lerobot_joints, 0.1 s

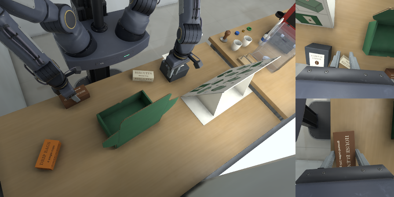R joints 43 27 14 138 -43 19 -86, 257 -260 42, -3 24 -97, 99 12 0, 61. L joints -21 27 -12 108 -18 51 28, 428 159 182, 0 0 -100, 10 -99 0, 26. Torso joints 508. Base. Camera 766 -285 817, -37 37 -85, 51 85 15
{"right_j1.pos": 43.4, "right_j2.pos": 27.4, "right_j3.pos": 14.5, "right_j4.pos": 137.9, "right_j5.pos": -43.1, "right_j6.pos": 18.6, "right_j7.pos": -85.9, "right_grip.pos": 56, "left_j1.pos": -21.2, "left_j2.pos": 26.7, "left_j3.pos": -12.1, "left_j4.pos": 107.7, "left_j5.pos": -18.2, "left_j6.pos": 51.0, "left_j7.pos": 28.2, "left_grip.pos": 23, "t1.pos": 508.1, "forward.pos": 0.0, "left.pos": 0.0, "turn_left.pos": 0.0}

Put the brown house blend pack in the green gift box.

{"right_j1.pos": 43.1, "right_j2.pos": 27.4, "right_j3.pos": 14.5, "right_j4.pos": 137.8, "right_j5.pos": -43.0, "right_j6.pos": 18.9, "right_j7.pos": -85.7, "right_grip.pos": 49, "left_j1.pos": -21.2, "left_j2.pos": 26.7, "left_j3.pos": -12.1, "left_j4.pos": 107.7, "left_j5.pos": -18.2, "left_j6.pos": 51.0, "left_j7.pos": 28.2, "left_grip.pos": 23, "t1.pos": 508.1, "forward.pos": 0.0, "left.pos": 0.0, "turn_left.pos": 0.0}
